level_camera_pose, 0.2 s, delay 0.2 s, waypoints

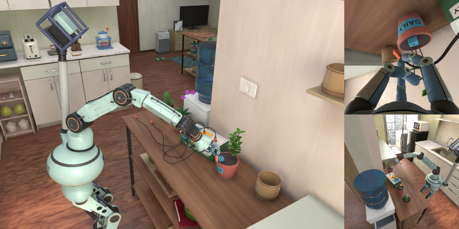R 238 840 1093, 66 75 4, 49 -47 73, 16, tips 0 28 101, 9 3 144, -9 4 145. Base. Camera 1017, 1 48 88, 100 -1 0
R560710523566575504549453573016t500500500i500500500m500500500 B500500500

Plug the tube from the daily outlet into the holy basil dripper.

R564709529565574517558437551000i492500497m508499497
